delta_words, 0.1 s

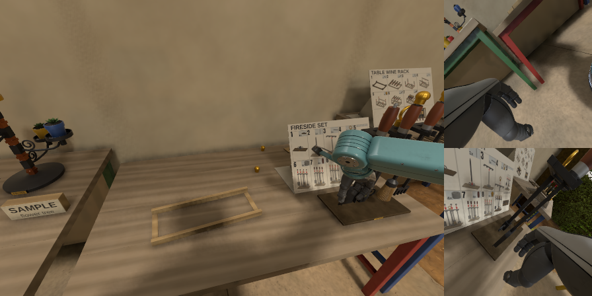R 384 406 399, 0 100 0, 94 0 33, 44, tips 15 17 125, 22 77 125, 4 76 125. L -389 717 -258, 0 100 0, 27 0 -96, 49, tips 15 -15 124, 21 -79 126, 4 -79 125. Base. Head -15 31. Camera 1200, 0 51 86, 100 0 0

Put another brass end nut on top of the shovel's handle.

R left 1 down 1 away 1 tipaway 0 close 1t500500500i500499501m500501501 L right 0 tipaway 0t500501500i500500500m500500500 B553499528 E500500
